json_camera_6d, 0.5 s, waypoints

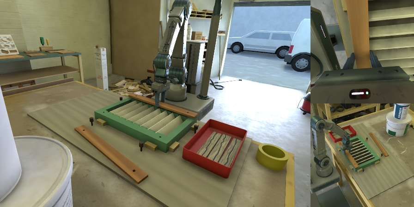R 26 -3 984, -5 92 40, -58 30 -76, 44. Base. Camera 463, 4 -92 -40
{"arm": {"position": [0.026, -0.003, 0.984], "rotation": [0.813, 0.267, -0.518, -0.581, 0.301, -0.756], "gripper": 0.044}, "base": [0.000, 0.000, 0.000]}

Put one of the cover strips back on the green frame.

{"arm": {"position": [0.026, 0.005, 0.984], "rotation": [0.813, 0.267, -0.518, -0.581, 0.301, -0.756], "gripper": 0.062}, "base": [0.000, 0.000, 0.000]}
